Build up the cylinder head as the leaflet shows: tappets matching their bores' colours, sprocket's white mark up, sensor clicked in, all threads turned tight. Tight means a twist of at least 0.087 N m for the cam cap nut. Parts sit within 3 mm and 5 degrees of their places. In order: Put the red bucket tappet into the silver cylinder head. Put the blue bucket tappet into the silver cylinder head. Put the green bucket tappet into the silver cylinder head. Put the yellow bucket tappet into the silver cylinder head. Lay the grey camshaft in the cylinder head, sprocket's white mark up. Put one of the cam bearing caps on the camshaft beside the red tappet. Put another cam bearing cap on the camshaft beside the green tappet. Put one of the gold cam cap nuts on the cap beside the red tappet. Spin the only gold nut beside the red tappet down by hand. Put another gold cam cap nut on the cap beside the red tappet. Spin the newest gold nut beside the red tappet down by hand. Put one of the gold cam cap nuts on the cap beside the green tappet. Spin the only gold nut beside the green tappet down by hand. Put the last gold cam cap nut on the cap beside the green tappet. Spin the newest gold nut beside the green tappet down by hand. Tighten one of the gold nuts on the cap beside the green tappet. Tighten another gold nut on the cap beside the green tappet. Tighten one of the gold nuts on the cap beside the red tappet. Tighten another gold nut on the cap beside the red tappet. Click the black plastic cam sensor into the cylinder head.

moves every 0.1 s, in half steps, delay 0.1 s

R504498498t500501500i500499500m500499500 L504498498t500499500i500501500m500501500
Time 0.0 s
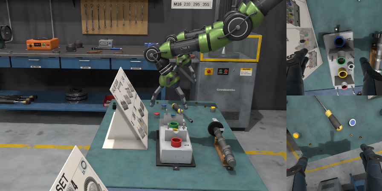C518 R559602641500600500404500527126t500425646i512574647m488574647e620516624 L529602534500600500596500473126t500575645i512426647m488426647e591515517

R496494495500486507500t500509500i500491500m500491500 L496492489515508496500t500491500i500509500m500509500
R483490490498466516500t500512500i500488500m500488500 L482484477534520491500t500488500i500512500m500512500
R475482484499444524500t500511500i500489500m500489500 L475480474558534493500t500489500i500511500m500511500
R472476477500430527500t500510499i500490499m500490499 L477482478569546501500t500489500i500511500m500511500
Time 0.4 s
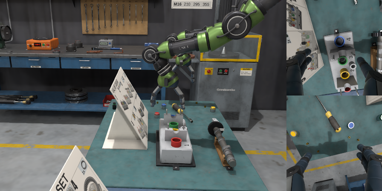C518 R557601640495600499401495515112t500435646i512564647m488564647e622517623 L527601533504599512594500467113t500566646i512436647m488436647e589514515

R479468472503422527500t500511500i500489500m500489500 L486484485573554516500t500489500i500511500m500511500
R487460470507418525500t500511500i500489500m500489500 L493482490569556531500t500489500i500511500m500511500
R500454473510416520500t500512500i500488500m500488500 L502476484562558544500t500489500i500511500m500511500
R512448474514414515500t500511500i500489500m500489500 L509464472555558553500t500489500i500511500m500511500
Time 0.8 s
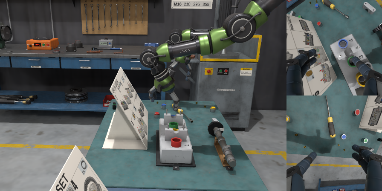C518 R552595635481598494407480469088t500447646i512552647m488552647e630525617 L524598531504586551578529445088t500553646i512448647m488448647e589516506

R524442478517414507500t500511500i500489500m500489500 L514446448545556563500t500489500i500511500m500511500
R535436479519414504500t500511500i500488500m500488500 L519428420538552570500t500489500i500512500m500511500
R546430484523418499500t500503500i500498500m500498500 L524414396527546572500t500489500i500512500m500512500
R558426488526420495500t500512498i500491499m500491499 L529408380515538571500t500488500i500512500m500512500
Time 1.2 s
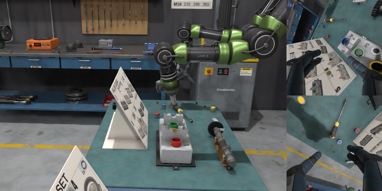C518 R556585631479597493437481425062t500460646i512539647m488539647e641532612 L525588522495569572539568437063t500540646i512461647m488461647e605529498

R564424495529428491500t500501500i500499500m500499500 L531406371502528564500t500495499i500503499m500504499
R566428501528438489500t500511498i500491499m500491499 L531410367496518556500t500486497i500510498m500510498
R554444505523456489500t500500501i500499500m500499500 L534412363490512550500t500496499i500503499m500503499
R532470504513476492500i500499500m500499500 L535418362487508545500t500488497i500510498m500510498
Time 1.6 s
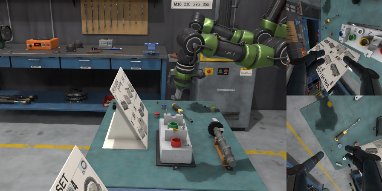C518 R567572631485599502473497404050t500467645i512534646m488534646e653537608 L530572499482564575500576435041t500528644i512471646m488471646e621536492

Rt500497501 L538422361483504540500t500504501i500499501m500499501
L539426360478500536500
L543428360476496532500
L549430360476494529500t500503501
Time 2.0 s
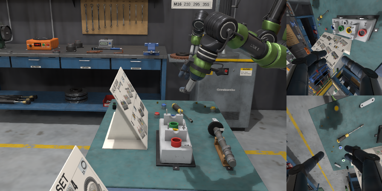C518 R569570631487599505480502402051t500465646i512534646m488534646e656538607 L536558474468566568481566428039t500529645i512472646m488472646e629538487

R503498502 L555434362477492525500
L559438362475492521500
L558444374475490517500
L556450387478490513500
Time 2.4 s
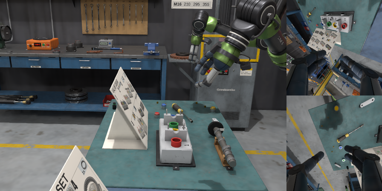C518 R569570631487599505480502402052t500465646i512534646m488534646e656538607 L545547449455569557475551418042t500530645i512471647m488471647e633539483

L542464419484492508500
L525480456
hold
hold
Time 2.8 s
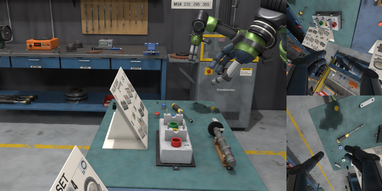C518 R569570631487599505480502402052t500465646i512534646m488534646e656538607 L552542436450572548477543413042t500530645i512471647m488471647e635538479

hold
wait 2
R504498501 L506496502
R504498501
hold
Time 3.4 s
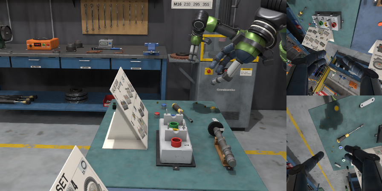C518 R569570631487599505480502402052t500465646i512534646m488534646e656538607 L552542436450572548477543413042t500530645i512471647m488471647e635538478

L503496502
hold
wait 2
B504502504
B514506515
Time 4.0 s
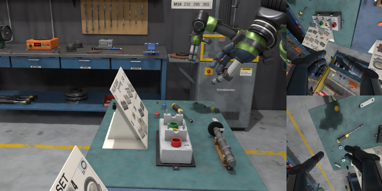C518 R569570631487599505480502402052t500465646i512534646m488534646e656538607 L552541436450572548477543413042t500530645i512471647m488471647e635538478

R502500501 B527511529
L494504498500500500500 B538516540
B545519547
B547521550
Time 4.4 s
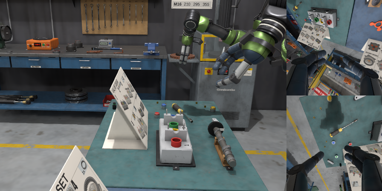C518 R551569619486599503488501401052t500465646i512534646m488534646e642538604 L551541423445572543485542411042t500530645i512471647m488471647e630538473

B544519547
B536516538
B524510526
hold
